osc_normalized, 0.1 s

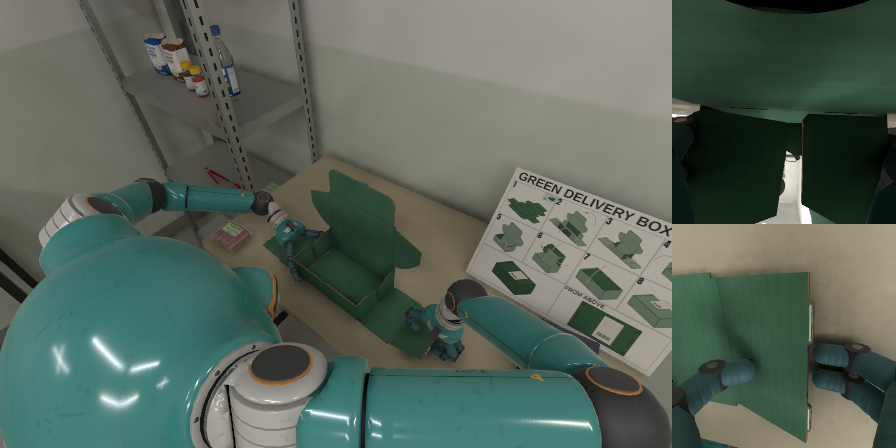R 400 -253 786, 3 26 -97, -7 -96 -26, 45, tips 0 -32 129, 12 30 130, -12 30 129. L 423 101 805, -3 -89 -45, 100 -4 1, 126, tips 0 91 136, 12 -71 145, -12 -86 140. Base. Camera -14 -390 1573, 53 49 -70, 63 -78 -7

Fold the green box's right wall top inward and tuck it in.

[0.001, 0.027, 0.000, 0.000, 0.000, 0.000, 0.27, 0.000, 0.000, 0.000, 0.000, 0.000, 0.000, 0.000, 0.000, 0.000, 0.000, 0.000, 0.000, 0.000, 0.000, 0.000, -1.00, 0.000, 0.000, 0.000, 0.000, 0.000, 0.000, 0.000, 0.000, 0.000, 0.000, 0.000, 0.000]
